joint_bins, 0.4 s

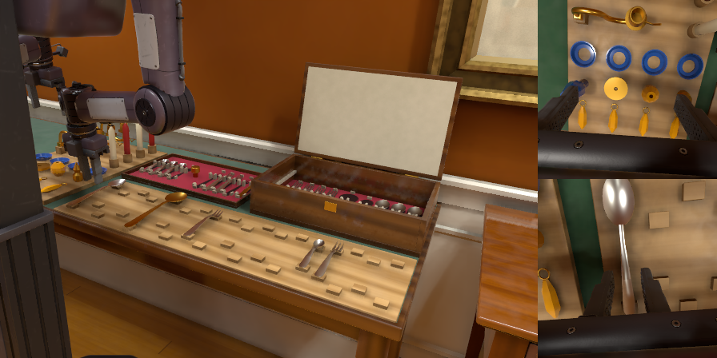R joints 4 5 -81 90 22 -84 59, 206 111 67, 12 0 -99, 0 -100 0, 30. L joints -27 -4 18 131 37 -97 -52, 295 362 205, 14 5 -99, 3 -100 -5, 110. Torso joints 918. Base. Camera -552 -771 495, 84 41 -36, 45 -89 5

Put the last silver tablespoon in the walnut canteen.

121 122 136 104 123 148 126 21 128 128 128 128 128 128 128 255 128 128 128 128
